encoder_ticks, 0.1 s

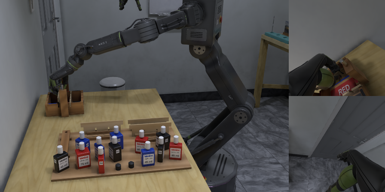R joints 116 10 -80 100 -99 100 -92, 424 52 386, 0 0 -100, 100 0 0, 96, tips 15 -12 123, 21 106 124, 4 106 125, -13 107 122, -28 104 102. L joints 76 73 -96 63 68 -34 38, 524 644 74, 6 6 -100, -85 -52 -8, 0, tips 15 -40 124, 23 -54 125, 6 -54 126, -10 -43 56, -22 -42 51. Torso joints 428. Base. Camera -342 1798 611, 34 -86 -37, -93 -36 0
3368,2161,1138,3186,917,3183,1005,96,15,-12,123,21,106,124,4,106,125,-13,107,122,-28,104,102,2915,2884,951,2770,2826,1659,2481,0,15,-40,124,23,-54,125,6,-54,126,-10,-43,56,-22,-42,51,428,0,0,2048

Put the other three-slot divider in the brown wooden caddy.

3368,2161,1138,3186,917,3183,1005,96,15,-12,123,21,106,124,4,106,125,-13,107,122,-28,104,102,2910,2883,950,2771,2822,1663,2486,0,16,-51,121,22,-49,124,6,-49,123,-10,-43,56,-21,-42,51,428,0,0,2048
